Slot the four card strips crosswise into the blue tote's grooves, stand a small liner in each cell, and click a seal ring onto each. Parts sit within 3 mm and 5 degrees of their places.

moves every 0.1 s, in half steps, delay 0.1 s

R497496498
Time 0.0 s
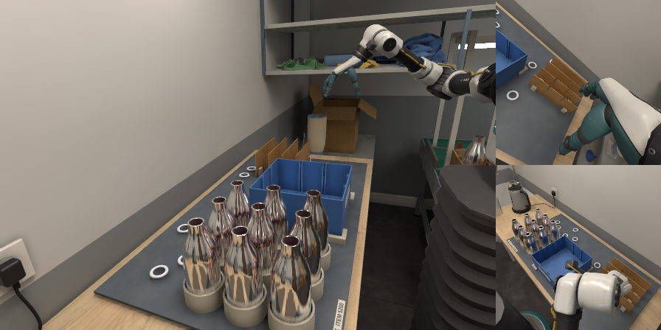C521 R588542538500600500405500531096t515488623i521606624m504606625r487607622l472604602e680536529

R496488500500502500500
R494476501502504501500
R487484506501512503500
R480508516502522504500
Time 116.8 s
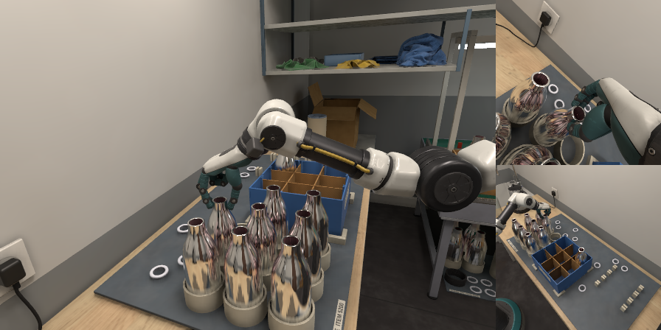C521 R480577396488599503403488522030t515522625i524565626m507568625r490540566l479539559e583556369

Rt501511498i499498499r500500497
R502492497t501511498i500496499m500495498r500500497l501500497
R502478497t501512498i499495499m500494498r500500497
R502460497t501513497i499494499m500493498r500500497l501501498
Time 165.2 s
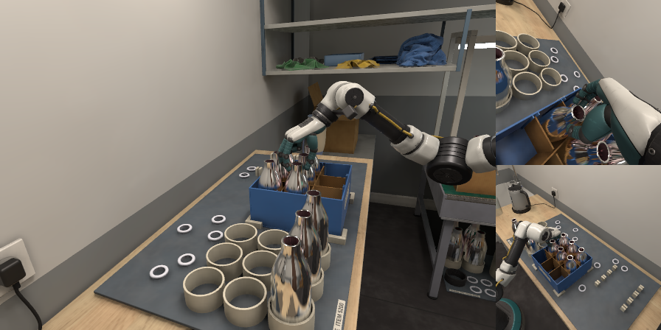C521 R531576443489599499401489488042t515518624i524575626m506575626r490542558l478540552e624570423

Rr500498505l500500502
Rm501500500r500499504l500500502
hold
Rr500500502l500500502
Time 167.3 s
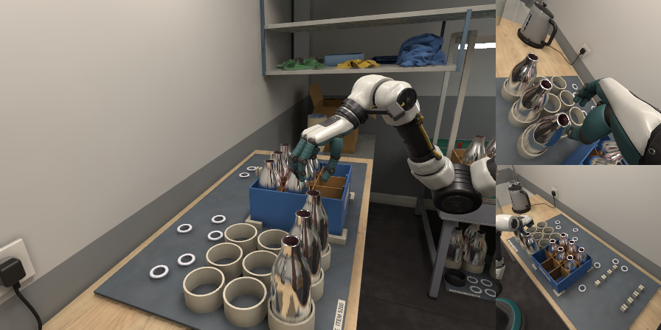C521 R533566400477597493407476472045t515517624i524577626m507577626r490540566l479539559e620582409

hold
R501498498
hold
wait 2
R502514497501500503500
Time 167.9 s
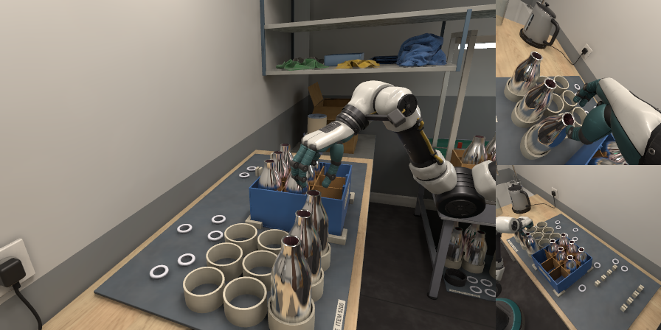C521 R533568399477597493407476472045t515517624i524577626m507577626r490540566l479539559e622584408

R502532497
R503542495
R502536497
R502522497
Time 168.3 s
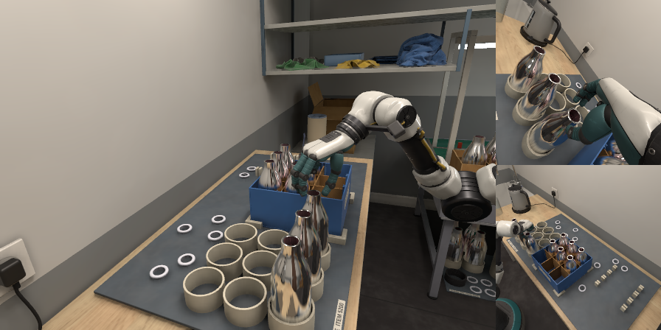C521 R533574399476597493407475472045t515517624i524577626m507577626r490540566l479539559e625587407

hold
hold
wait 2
Rt500505500i500494500m500494500
hold
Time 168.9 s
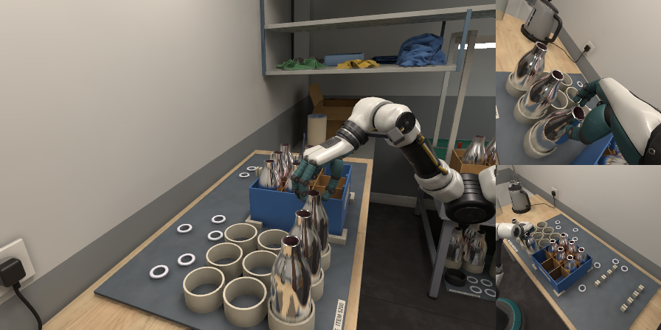C521 R534577399476597493407475472045t515517624i524576626m507577626r490540566l479539559e627588407

Rt500505500i500494500m500494500
Rt500504500i500494500m500494500
Rt500504500i500494500m500494500
Rt500504500i500494500m500494500
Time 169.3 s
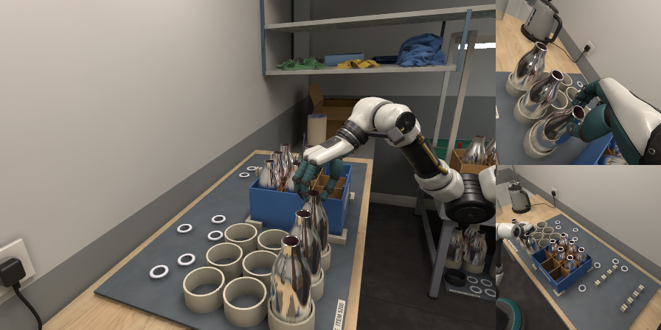C521 R534577399476597493407475472031t515522625i524568626m507569626r490540566l479539559e627588407

Rt500499500i500494500m500500499
Rt500505499i499497499m500497498
Rt501513497i499496498m499494497r500500497l500500498
Rt502519495i499494497m499492497
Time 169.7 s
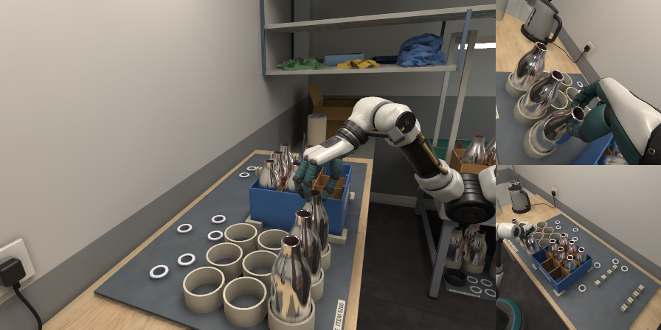C521 R534577399476597493407475472029t515522625i524564626m507567625r490540566l479539559e627588407

Rt501515496i499495498m499493498r500500497l501500497
R500480496t501514497i499494498m500493498r500500497
R500462496r500500497l501501498
R500440496t501515497i499493499m500492498r500500497l500500498
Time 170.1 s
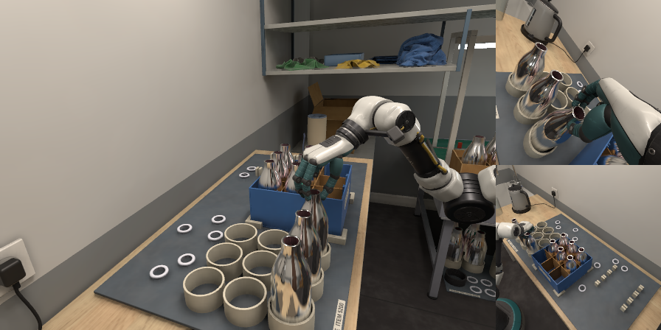C521 R533575399476597493407475472027t515524624i524565625m506567625r490540562l479539556e626588407

R503426499r500500497l500500498
R506414506500498500500t501517496i499492498m500491497l500500498
R512408519500496500500t501519495i499491497r500501497l500501498
R523406543500492500500l500501498
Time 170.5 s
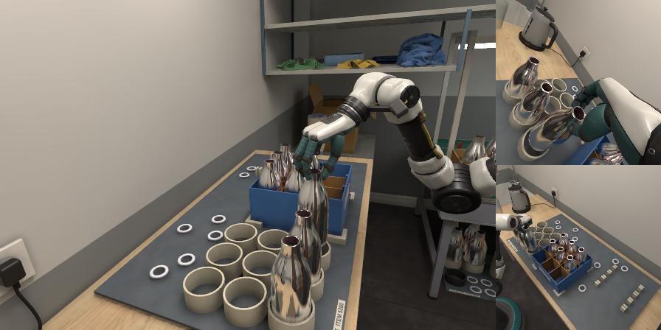C521 R534561400476597493408475471027t515523624i524564625m506566625r490540559l479540553e620582409

R534410566500490500500
R542420586500488500500i498493498m499491497r499501499l500501499
R544432594500486500500
R547446598500486500500
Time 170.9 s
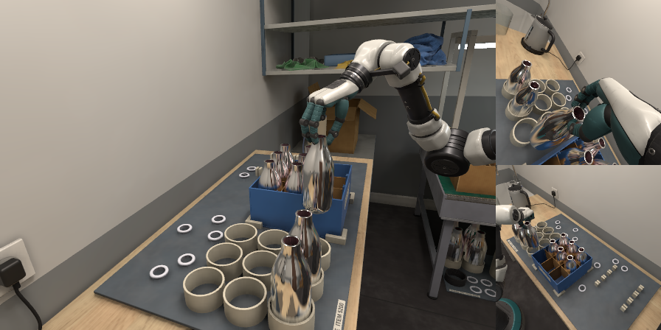C521 R540546413477597491410475465026t515523624i524564625m506566625r490541557l478541551e625565426

R547458601500486500500i499492498r500501499
R549468605501484498500
R549476605501484498500
R550482608500486500500
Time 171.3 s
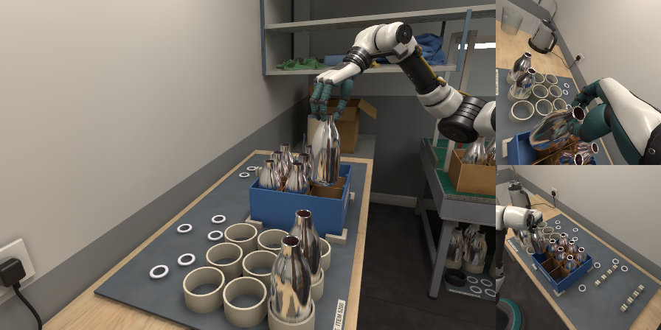C521 R549539434479597489414476455027t515524624i524564625m506566625r490542556l478541551e640548439

R550488608500486500500
R550492608501486498500
R547498601501486498500
R540506590501488498500
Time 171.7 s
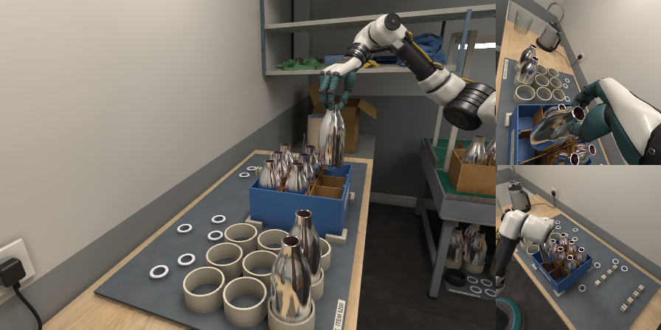C521 R559537456480597487418476448026t515524624i524564625m506566625r490542556l478541551e644540442

R535514575501488498500
R528518553
R519518533502494497500
R511514516
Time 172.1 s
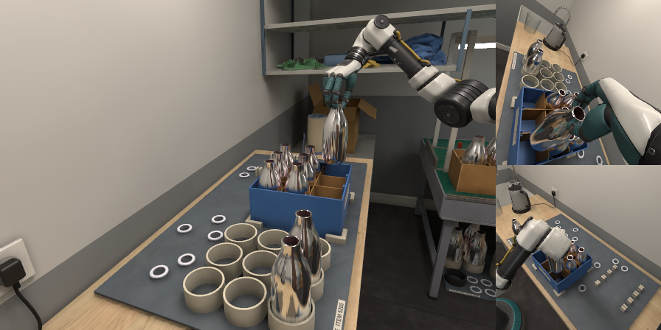C521 R565540470481597486422476442026t515524624i524564625m506566625r490542556l478541551e637538441

R507508504503498499500
R504502498t500519495r500501500
hold
hold
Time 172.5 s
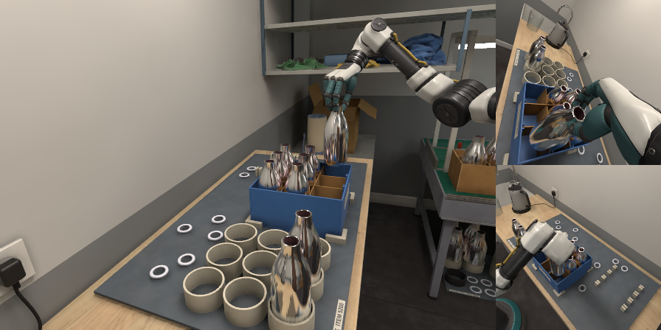C521 R566542472482597487422477441026t515524624i524564625m506566625r490543556l478541551e636537440

hold
hold
R502498494
hold
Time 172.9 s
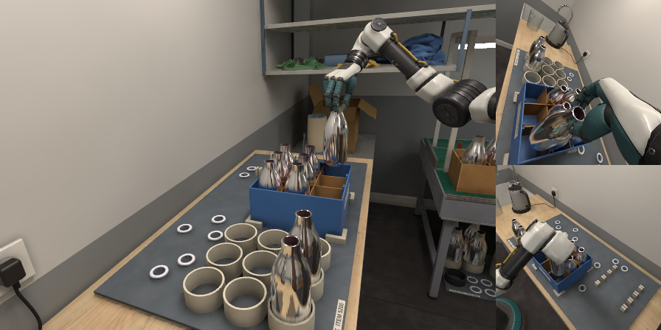C521 R565542472482597487422477441026t514524624i524564625m506566625r490543556l478541551e635537440

hold
R503496495
hold
hold
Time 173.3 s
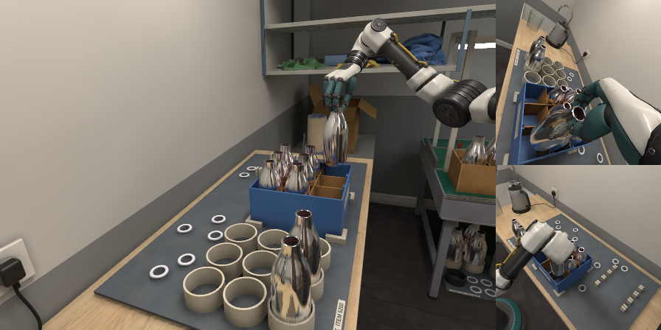C521 R565542472482597487422477441026t514524624i524564625m506566625r490543556l478541551e636537440

R503512495
R503528495
R505546496
R504556498
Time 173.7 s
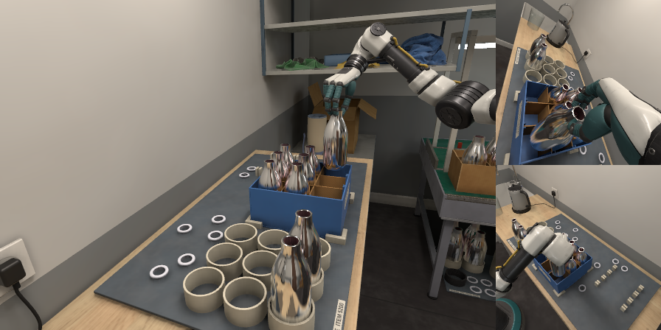C521 R565546472482597487422478441026t514524624i524564625m506566625r490543556l478541551e638539441

R504566498
R502572497
R503574495
R503572495
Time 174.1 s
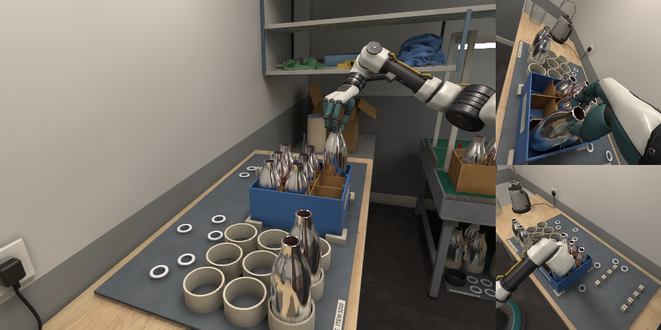C521 R566560472482597487422478441026t514524624i524564625m506566625r490543556l478541551e645541442

R503566495
R502556497
R502540497
R502524497
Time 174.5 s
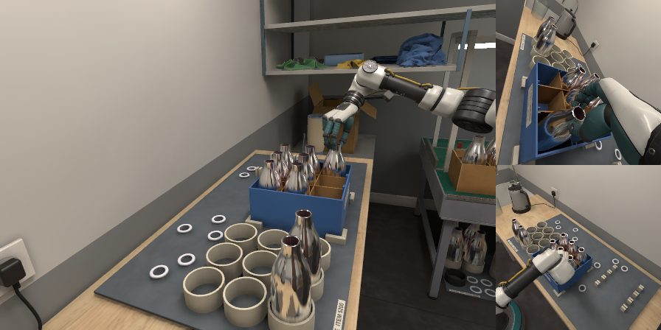C521 R566573472482597487422477441026t514524624i524564625m506566625r490543556l478541551e650543443

hold
R503500495
hold
hold
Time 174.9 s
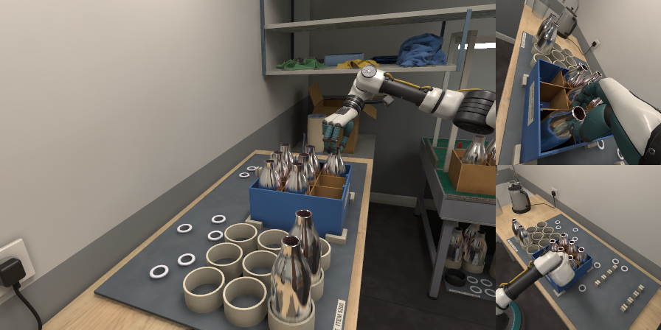C521 R566575472482597487422477441026t514524624i524564625m506566625r490543556l478541551e650544442

hold
R500498496t501510498i499496499m500495499
Rt500499500i500499500m500499500
Rt500498500i500502500m500502500
Rt500496500i500504500m500504500
Rt500493500i500512500m500510500r500499502l500499501
Ri500510500m500508500r500498504l500499504
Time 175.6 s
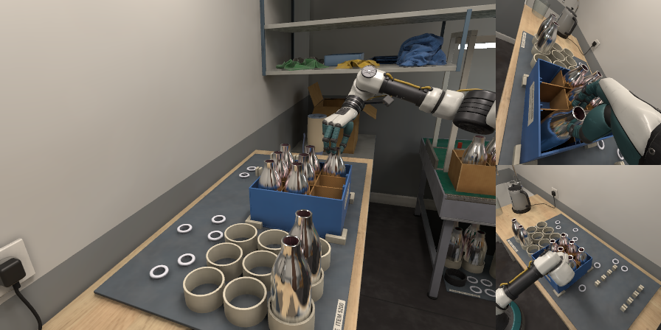C521 R566576472482597487422477441034t514520624i523568626m506570626r490543556l478541551e650544442

Rt501499500i500506500r500499503l500499503
Rm500501500r500499507l501499505
R502496497r500499505l501499504
Rt500501500r500499505l501499504
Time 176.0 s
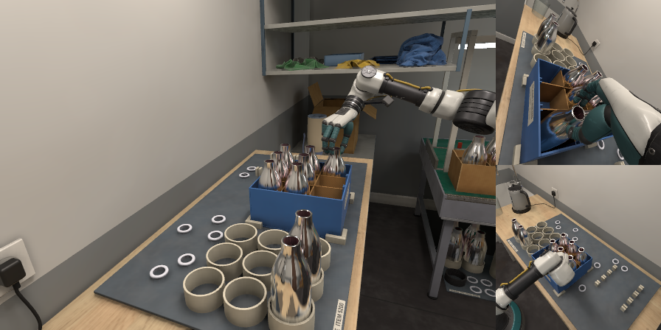C521 R566576472482597487422477441044t515517624i524576626m506576626r490541563l479540556e651544442

Rl500500502
hold
hold
hold
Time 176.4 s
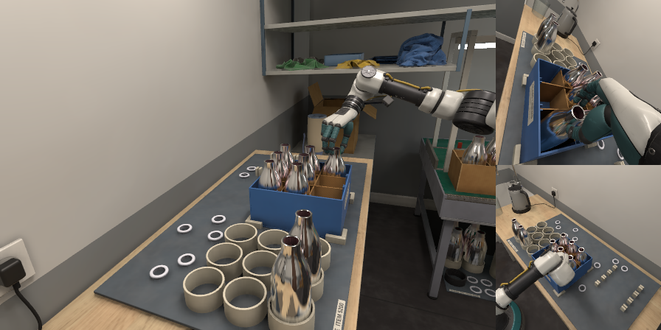C521 R566576472482597487422477441043t515518624i524576626m506576626r490540566l479539559e650544442

hold
hold
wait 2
R502476497t500499500i500501500m500501500
R500456493
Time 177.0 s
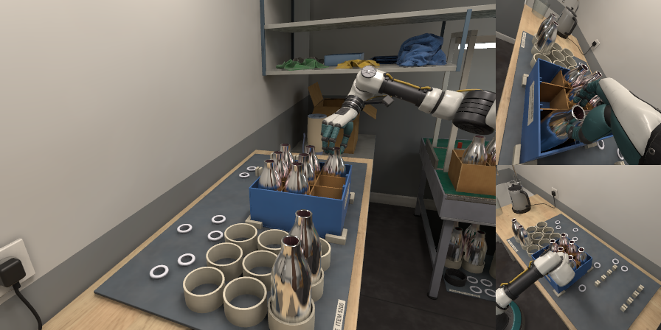C521 R566575472482597487422477441043t515518624i524576626m506576626r490540566l478539559e650544442

R492442479
R481446459
R464458430498498499500
R450470407
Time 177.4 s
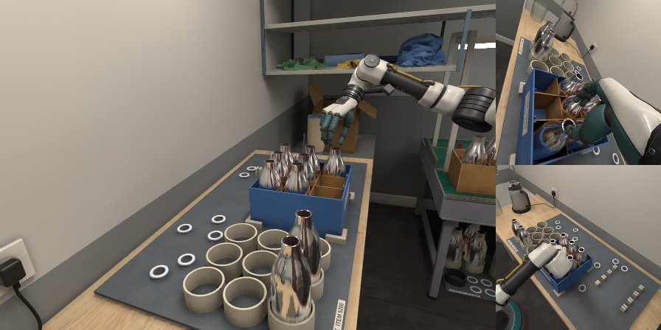C521 R563566467482597487422478441045t515517624i524577626m506577626r490540566l478539559e650543443

R443482392
R442488390500498500500
R443492388
R447490386497498501500
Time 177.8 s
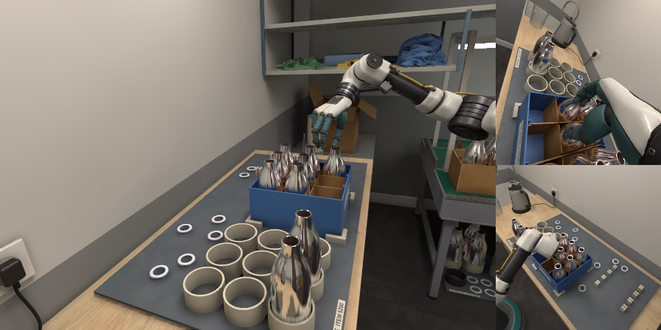C521 R552563447483598486423478440045t515517624i524577626m506577626r490540566l478539559e647547441

R450492385
R454494383499500502500
R455496381
R457496381
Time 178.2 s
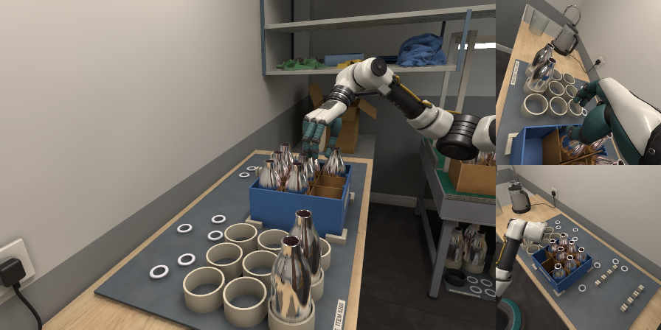C521 R542562425482597485424477440045t515517624i524577626m506577626r490540566l478539559e637558435

R458496383499502502500
R458498383
R457500381501502503500
R459502382
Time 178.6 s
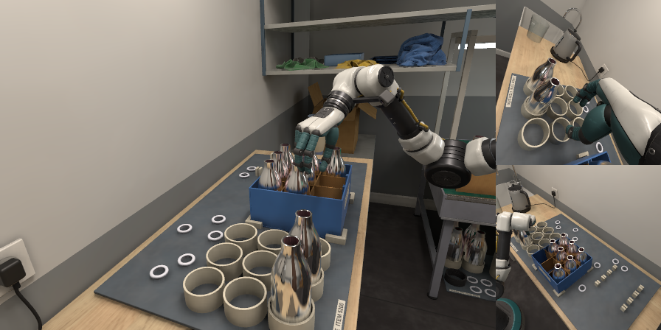C521 R534562403482597485423476441045t515517624i524577626m506577626r490540566l478539559e622571421

R461506383
R464512389499502502500
R474522415
R485528445
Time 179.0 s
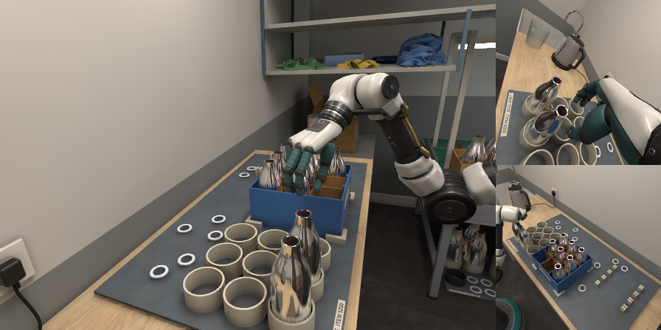C521 R526565381480597485423475442045t515517624i524577626m506577626r490540566l478539559e607580397

R494520475
hold
R501498498
hold
